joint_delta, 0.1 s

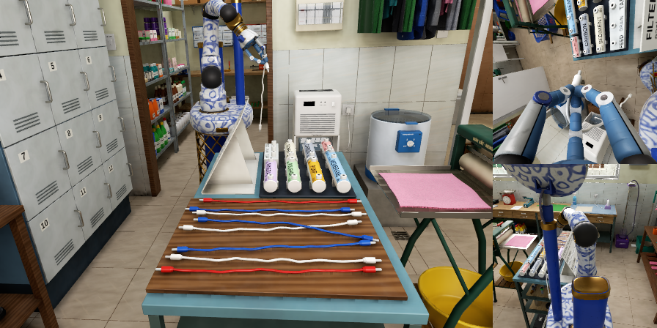R joints 3 -26 20 125 44 58 141, 327 242 1219, 27 57 -78, -70 -44 -56, 0, tips 0 -8 148, 5 3 147, -8 7 148. Torso joints 563. Base. Camera 1845 57 1345, -93 5 -37, 7 100 -4

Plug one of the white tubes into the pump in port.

R500500499500500501500500t500508496i492495495m511492494 B500504492
